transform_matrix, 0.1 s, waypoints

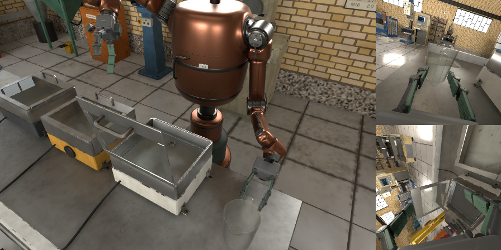R 578 -156 1319, 66 38 -64, -56 -32 -77, 138. L 574 481 947, 98 1 -17, 1 -100 0, 58. Camera 1167 569 1730, -67 -41 -62, -52 85 0
right matrix: 0.497 -0.558 0.664 0.578 -0.868 -0.321 0.380 -0.156 0.001 -0.765 -0.643 1.319; gripper: 0.138
left matrix: 0.173 0.005 0.985 0.574 0.002 -1.000 0.005 0.481 0.985 0.001 -0.173 0.947; gripper: 0.058

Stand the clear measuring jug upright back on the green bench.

right matrix: 0.492 -0.557 0.669 0.578 -0.871 -0.319 0.375 -0.157 0.005 -0.767 -0.642 1.320
left matrix: 0.170 0.002 0.986 0.490 -0.004 -1.000 0.003 0.480 0.986 -0.005 -0.170 0.976; gripper: 0.125
